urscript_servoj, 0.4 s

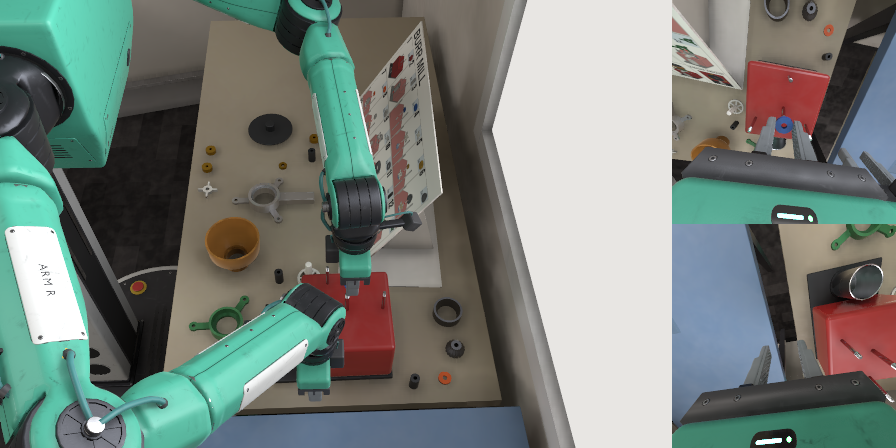R joints 85 69 -121 116 -109 60 -126, 441 -380 920, 0 -1 -100, 1 100 -1, 39. L joints 73 -12 -96 68 -105 81 -97, 506 -219 961, -1 -1 -100, 0 -100 1, 25. Torso joints 781. Base. Camera 457 -802 1887, 2 61 -79, 100 -3 0
servoj([1.4911, 1.1994, -2.1082, 2.0228, -1.9063, 1.0468, -2.2054]) # right
rq_move(164) # right
servoj([1.2697, -0.2156, -1.6758, 1.1937, -1.8256, 1.4207, -1.6964]) # left
rq_move(197) # left
set_torso([0.781])
set_base([0.000, 0.000, 0.0000])

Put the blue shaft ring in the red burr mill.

servoj([1.2347, -0.2238, -1.7055, 1.1748, -1.8480, 1.3876, -1.6943]) # left
rq_move(222) # left
set_base([0.000, 0.000, 0.0002])
